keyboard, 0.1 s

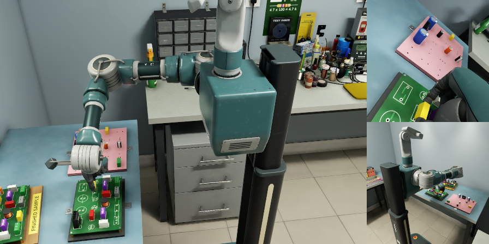R -297 838 870, 0 100 0, -13 0 99, 11, tips 15 28 124, 16 63 125, 7 45 63, -10 43 56, -22 42 51. Base. Camera 885, 0 56 83, 100 0 0

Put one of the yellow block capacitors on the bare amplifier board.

> f1 w1 e1 x11
